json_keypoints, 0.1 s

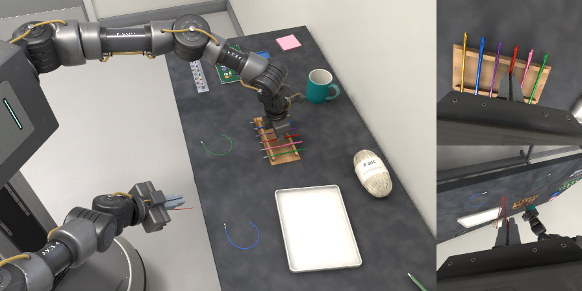R 502 144 167, 35 74 -57, -80 55 23, 2. L 631 557 25, 14 11 -98, 63 -78 0, 3. Camera 857 -299 1081, -29 55 -78, 90 44 -3
{"right": {"points": [460.6, 55.1, 235.5, 511.4, 138.1, 164.5, 493.6, 150.3, 169.4]}, "left": {"points": [614.9, 543.7, 143.0, 638.6, 548.3, 24.9, 623.9, 566.4, 24.9]}}

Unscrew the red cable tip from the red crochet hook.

{"right": {"points": [460.9, 55.0, 235.5, 510.8, 138.6, 164.6, 494.7, 149.7, 169.1]}, "left": {"points": [615.0, 544.2, 142.9, 642.8, 543.6, 24.7, 619.8, 571.8, 24.8]}}
